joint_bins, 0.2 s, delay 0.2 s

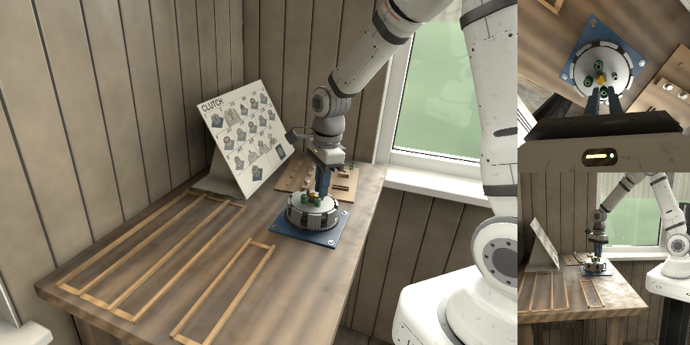R joints 81 20 120 0 40 -75, 131 -432 96, 0 0 -100, -10 -100 0, 15. Torso joints 504. Base. Camera 540 220 507, -31 -84 -44, -94 34 1

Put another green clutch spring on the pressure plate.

128 130 129 128 126 128 0 128 128 128 128
